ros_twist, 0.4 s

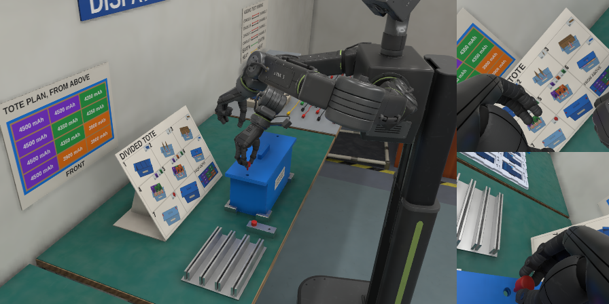R 441 145 205, -1 0 -100, 70 71 -1, 10, tips 12 27 104, 20 50 106, 5 50 105, -8 34 51, -17 32 46. L 484 201 363, 0 0 -100, -91 42 0, 35, tips 12 -15 104, 20 -63 105, 5 -63 105, -8 -34 55, -18 -33 50. Base. Camera 333 1273 839, 13 -87 -47, -99 -16 2

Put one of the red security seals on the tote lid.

right_twist: {linear: {x: -0.001, y: 0.002, z: -0.017}, angular: {x: 0.00, y: 0.00, z: 0.00}}
right_gripper: {position: 0.000}
right_thumb: {thumb_x: 0.000, thumb_y: 0.000, thumb_z: 0.000}
right_index: {index_x: 0.000, index_y: 0.000, index_z: 0.000}
right_middle: {middle_x: 0.000, middle_y: 0.000, middle_z: 0.000}
right_ring: {ring_x: 0.000, ring_y: 0.000, ring_z: 0.000}
right_little: {little_x: 0.000, little_y: 0.000, little_z: 0.000}
left_twist: {linear: {x: 0.000, y: 0.001, z: 0.000}, angular: {x: 0.00, y: 0.00, z: 0.00}}
left_gripper: {position: 0.035}
left_thumb: {thumb_x: 0.000, thumb_y: 0.000, thumb_z: 0.000}
left_index: {index_x: 0.000, index_y: 0.000, index_z: 0.000}
left_middle: {middle_x: 0.000, middle_y: 0.000, middle_z: 0.000}
left_ring: {ring_x: 0.000, ring_y: 0.000, ring_z: 0.000}
left_little: {little_x: 0.000, little_y: 0.000, little_z: 0.000}
cmd_vel: {linear: {x: 0.000, y: 0.000}, angular: {z: 0.000}}
